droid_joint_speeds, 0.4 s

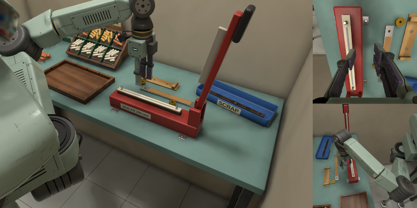R joints -80 113 67 107 60 104 -144, 613 142 115, -1 0 -100, 95 32 -1, 38. Torso joints 487. Base. Camera 157 -396 577, 54 55 -64, 73 -68 3

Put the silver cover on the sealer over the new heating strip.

[0.38, -0.09, 0.32, -0.40, 0.26, -0.08, 0.16, 0.68, 0.003, 0.000, 0.000, 0.000]
